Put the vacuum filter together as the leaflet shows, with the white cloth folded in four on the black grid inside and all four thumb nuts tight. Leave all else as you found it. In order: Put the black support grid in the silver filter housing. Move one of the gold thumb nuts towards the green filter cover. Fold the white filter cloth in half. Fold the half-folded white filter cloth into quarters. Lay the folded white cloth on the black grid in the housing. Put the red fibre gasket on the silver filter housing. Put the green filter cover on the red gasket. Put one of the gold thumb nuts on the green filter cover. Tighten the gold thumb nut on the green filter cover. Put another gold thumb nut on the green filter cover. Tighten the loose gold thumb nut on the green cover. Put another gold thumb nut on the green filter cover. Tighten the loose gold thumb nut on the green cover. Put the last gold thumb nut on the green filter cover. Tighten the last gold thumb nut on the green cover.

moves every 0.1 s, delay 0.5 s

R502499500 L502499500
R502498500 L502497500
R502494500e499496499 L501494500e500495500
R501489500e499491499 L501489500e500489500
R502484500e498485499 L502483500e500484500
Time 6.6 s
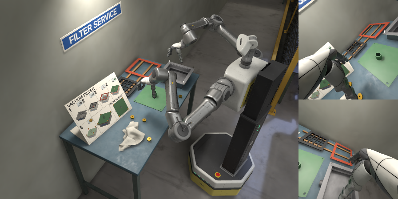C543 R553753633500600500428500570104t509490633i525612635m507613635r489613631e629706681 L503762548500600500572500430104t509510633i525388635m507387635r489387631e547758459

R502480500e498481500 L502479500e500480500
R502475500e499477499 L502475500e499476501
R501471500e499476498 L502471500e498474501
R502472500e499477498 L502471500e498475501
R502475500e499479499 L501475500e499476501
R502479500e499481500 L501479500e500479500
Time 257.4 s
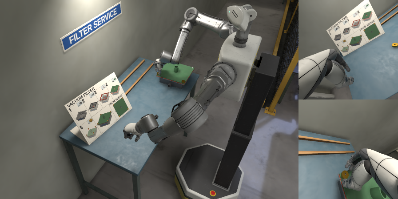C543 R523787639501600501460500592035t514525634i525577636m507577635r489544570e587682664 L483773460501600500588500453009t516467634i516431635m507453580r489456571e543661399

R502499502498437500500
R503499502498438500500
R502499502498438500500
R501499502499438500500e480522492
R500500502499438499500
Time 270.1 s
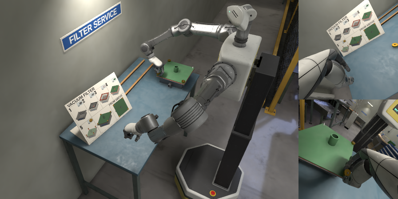C543 R523791640501600500570500428018t516533634i527566636m507569636r489547560e577700653 L483773460500600500588500453009t516467634i516431635m507453580r489456571e543661399

R501498502500556502500t502528489
R501498502500557502500t502528489
R501498502500557502500t502528489
R501498500500556502500t502528489
R501498500501554502500t502528489
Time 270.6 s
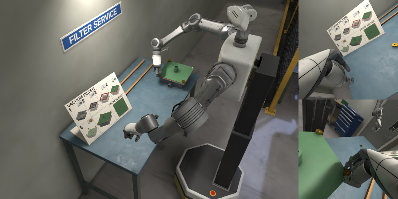C543 R524791640502600501477501403018t516534634i527567636m506569636r489547560e599695670 L483773460500600500588500453009t516467634i516431635m507453580r489456571e543661399

R501498500501546501500t502529489m500484493
R501497501501537500500t502529489e478482489
R502498502501529500500t502529489e490497495
R503498502501525500500t502530489m499485494e497506499
R503498501501523500500t502530489e500513500
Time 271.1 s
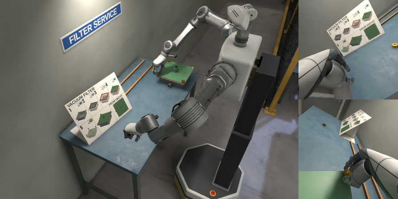C543 R524792639501600499409501457018t516533634i527567635m506568635r489547560e606685674 L483773460501600500588500453009t516467634i516431635m507453580r489456571e543661398

R502498501501522500500t502529488m499485493e500516501
R502498501501522500500t502529489
R502498501501523500500t502529489
R502498500501523500500t502529489
R502498500501523500500t502529489
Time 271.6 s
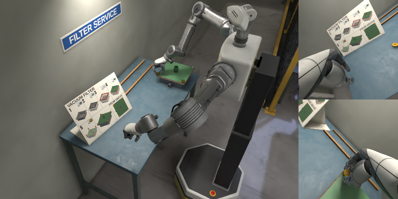C543 R523792639500600499402500521019t516533634i526567635m507568636r489547560e599678670 L483773460501600500588500453009t516467634i516431635m507453580r489456571e543661399

R502498500501523500500t502529489e483505490
R502498500501523500500t502529489
R502498500500523500500t502529489i496484494
R502498500500523500500t502529489m499484493e483505489
R502498500500523500500t502529489
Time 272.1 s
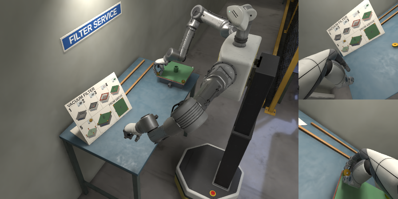C543 R523792639500600499419501558019t516533634i527567635m507568636r489547560e596683669 L483773460501600500588500453009t516467634i516431635m507453580r489456571e543661399

R502498500501522500500t502529489
R502498500501514500500t502529489
Rt502529489
R502499500500501500500t502529489m499486494
Rt502529489
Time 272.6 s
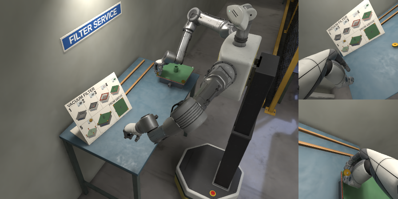C543 R523792639500600500452500588018t516533634i526568635m507568636r489547560e588687664 L483773460501600500588500453009t516467634i516431635m507453580r489456571e543661399

Rt502529489
Rt502529489
Rt502529489
Rt502529489
Rt502525491i497486495m499488494
Rt501511497i499494498m499495498
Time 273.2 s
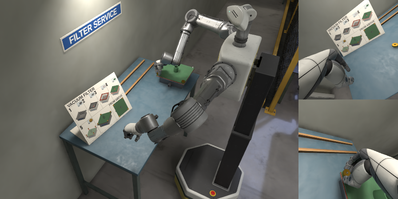C543 R523791640500600500467500594018t516533634i526568635m508568635r489547560e586688663 L483773460501600500588500453009t516467634i516431635m507453580r489456571e543661399

Rt500499500i500501500m500500501
Rm500501500
hold
Rt500500499i499500500m500501500
Rt500498500i500502500m500502500
Rt499495500i500505500m500506500r500499502
Rt499496500i499505499m500505499r500497506
Rt500498500i499503500m499503500r500497507
Ri499500500m499500500r500498507
R501496500i500501500m500501500r500499505
R501492500t500499500m500501500r500500503
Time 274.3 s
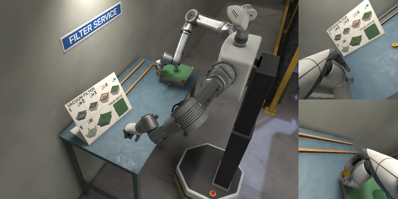C543 R524791640500600500467500595025t515529634i526571636m508571636r489547560e586688663 L483773460501600500588500453009t516467634i516431635m507453580r489456571e543661399

R501485499t499497500i500503500m500504500
R500481497500499500500t500499500i500501500m500501500r500500501
R495479482500487500500t500497500i500502500m500502500e496486498
R490481462500472500500e491485495
R485484447500462500500e487487491
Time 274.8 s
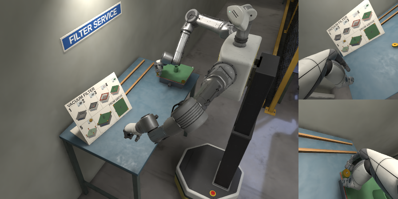C543 R524791639500600500467500594032t515526634i525575635m507575635r489543570e586688663 L483773460501600500588500453009t516467634i516431635m507453580r489456571e543661399

R483487440500459500500e484490488
R482492438499456500500e484492488
R482496437499453500500e484495487
R483500437499451500500e483498485
R483502437499450500500e481500482
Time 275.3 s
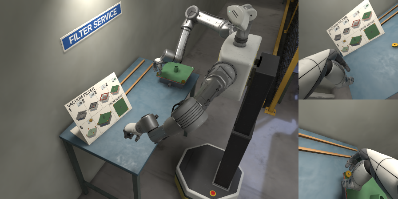C543 R519781626500600500439500579039t514523634i525578635m507578636r489543571e583680661 L483773460501600500588500453009t516467634i516431635m507453580r489456571e543661399

R482504438499450501500e479502479
R482507439498451501500e476503474
R484511443498457500500
R486515448498465500500
R487518452499470500500
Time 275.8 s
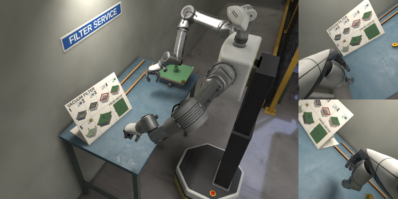C543 R510780594501600501400501509039t514523634i525578635m507578636r489543571e574677653 L483773460501600500588500453009t516467634i516431635m507453580r489456571e543661399

R487521454499472501500
R487522454499472501500
R487523453499472500500
R487522454499473500500
R487521455499474501500
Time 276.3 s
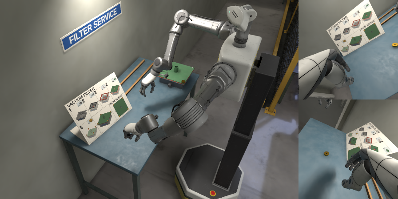C543 R502785568501600501416501446039t514523634i525578635m507578636r489543571e563679640 L483773460501600500588500453009t516467634i516431635m507453580r489456571e543661399

R490517464499479501500
R493511474499485501500
R497505487499492500500
R500502495500497500500
hold
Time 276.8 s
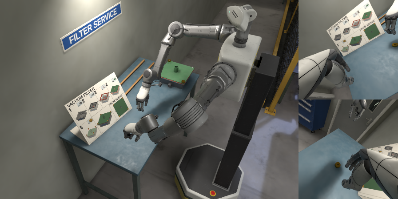C543 R494798542501600501456501410039t514523634i525578635m507578636r489543571e550690611 L483773460501600500588500453009t516467634i516431635m507453580r489456571e543661399

R502499501
hold
hold
R504501499
R507505498
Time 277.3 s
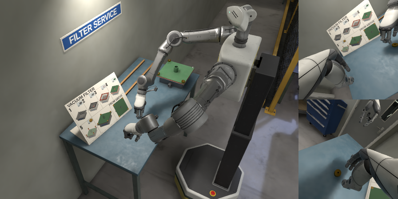C543 R492802534500600500470500405039t514523634i525578635m507578636r489543571e548695601 L483773460501600500588500453009t516467634i516431635m507453580r489456571e543661399

R511511496
R513516495
R511518496
R507517498
R503512500
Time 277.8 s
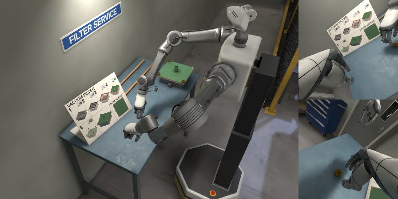C543 R493803534500600500470500405039t514523634i525578635m507578636r489543571e548696602 L483773460501600500588500453009t516467634i516431635m507453580r489456571e543661398

R501508500
R501503501
hold
hold
hold
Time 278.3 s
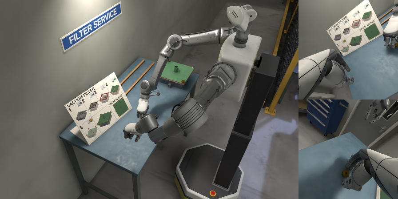C543 R497811532501600500470500405039t514523634i525578635m507578636r489543571e550703601 L483773460501600500588500453009t516467634i516431635m507453580r489456571e543661398

Rt501503500i500497500m500497500
Rt501507500i500494500m500493500
Rt502510500i500491500m500490500
Rt502511500i500490500
Rt501503500i500495500m500494500
Rt500501499i500499499m500498499
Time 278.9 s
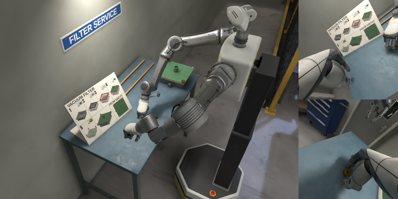C543 R497812532500600500470500405039t514523634i525578635m507578635r489543571e550704601 L483773460501600500588500453009t516467634i516431635m507453580r489456571e543661399

Rt501510497i499495498m500495497r500500498
Rt502519494i499492497m499492496r500500497
Rt502521493i498490497m499491496r500500497
Rt501515496i499492498m500493498r500500497
Rt501513497m500495499r500500497
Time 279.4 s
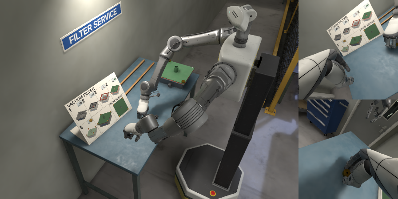C543 R497812532500600500470500405022t515530635i526569636m507569636r489543571e550704601 L483773460501600500588500453009t516467634i516431635m507453580r489456571e543661399

Rt501513497r500500497
Rt501513496m500494498r500500497
R503497502500499500500t501513496i498492498r500501497
R507492508500497500500t501513496r500501497
R514483516500494500500t501513496
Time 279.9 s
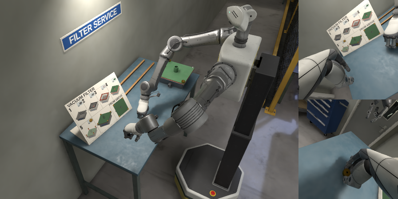C543 R497812532500600500470500405019t516533634i526570635m507567635r489543567e550704601 L483773460501600500588500453009t516467634i516431635m507453580r489456571e543661399

R522472527499491500500t501513496r500501498
R528465536499488500500t501515495i499491497m500493497
R532465542500486500500t501518495i498489497r500501499
R535469544500485499500t501520494m499491496r500502499
R536474546500484499500t501520494
